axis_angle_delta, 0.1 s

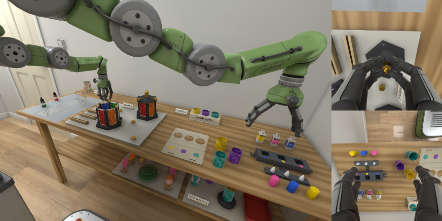R 412 -720 232, 0 0 -100, 0 100 0, 126, tips 18 -74 147, 18 74 147, -18 74 147, -18 -74 147. L 626 231 79, 1 0 -100, 100 -1 1, 4, tips 19 10 146, 18 -10 147, -18 -12 147, -18 11 147. Base. Camera -152 -526 499, 84 32 -44, 37 -93 4

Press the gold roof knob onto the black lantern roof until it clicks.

right position: 0.0 0.0 0.0
left position: -0.2 0.0 -1.5; rotation: 0.48 0.85 0.22 0.3; gripper: 0.5; thumb: 0.0 0.0 0.0; index: 0.0 0.0 0.0; middle: 0.0 0.2 0.0; ring: 0.0 -0.1 0.0
base: 0.0 0.0 0.0
